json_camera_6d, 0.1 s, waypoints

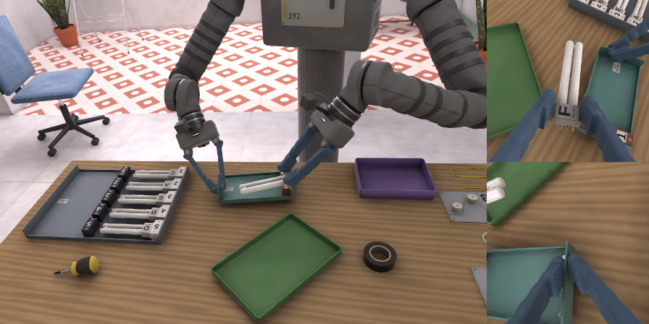R -63 63 927, 37 93 -7, -93 37 5, 3. L 100 24 819, -59 72 37, -19 -57 80, 31. Camera 624, -9 -80 -59
{"right": {"position": [-0.063, 0.063, 0.927], "rotation": [-0.077, -0.047, -0.996, -0.926, 0.373, 0.054], "gripper": 0.003}, "left": {"position": [0.100, 0.024, 0.819], "rotation": [-0.787, -0.399, -0.471, -0.189, -0.570, 0.799], "gripper": 0.031}}

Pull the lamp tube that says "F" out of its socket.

{"right": {"position": [-0.062, 0.071, 0.934], "rotation": [-0.081, -0.046, -0.996, -0.924, 0.377, 0.058], "gripper": 0.000}, "left": {"position": [0.104, 0.088, 0.768], "rotation": [-0.761, -0.342, -0.551, -0.328, -0.529, 0.783], "gripper": 0.021}}
